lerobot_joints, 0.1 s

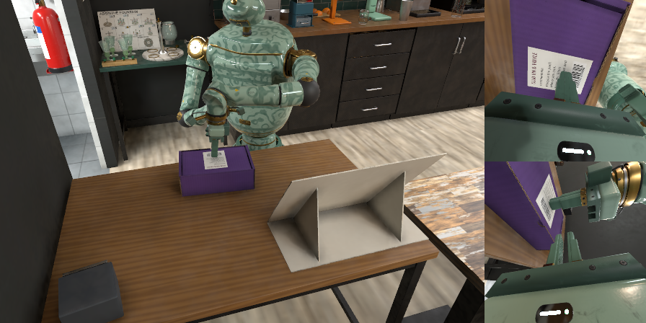R joints 43 6 -65 123 -9 -97 -14, 517 37 130, 97 19 -16, 14 11 98, 10. L joints 108 26 -90 85 123 -104 37, 595 104 99, 7 -7 -100, -81 -58 -1, 0. Torso joints 191. Base. Camera 1455 667 739, -74 -39 -55, -46 89 -1
{"right_j1.pos": 42.6, "right_j2.pos": 5.5, "right_j3.pos": -65.0, "right_j4.pos": 123.4, "right_j5.pos": -8.9, "right_j6.pos": -97.4, "right_j7.pos": -13.7, "right_grip.pos": 9, "left_j1.pos": 107.6, "left_j2.pos": 25.9, "left_j3.pos": -89.7, "left_j4.pos": 85.2, "left_j5.pos": 123.1, "left_j6.pos": -103.7, "left_j7.pos": 37.5, "left_grip.pos": 0, "t1.pos": 191.4, "forward.pos": 0.0, "left.pos": 0.0, "turn_left.pos": 0.0}

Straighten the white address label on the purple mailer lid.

{"right_j1.pos": 42.6, "right_j2.pos": 5.5, "right_j3.pos": -65.0, "right_j4.pos": 123.4, "right_j5.pos": -8.9, "right_j6.pos": -97.4, "right_j7.pos": -13.7, "right_grip.pos": 9, "left_j1.pos": 107.0, "left_j2.pos": 25.9, "left_j3.pos": -90.0, "left_j4.pos": 86.6, "left_j5.pos": 122.1, "left_j6.pos": -102.9, "left_j7.pos": 38.5, "left_grip.pos": 0, "t1.pos": 191.4, "forward.pos": -0.1, "left.pos": 0.0, "turn_left.pos": 0.0}
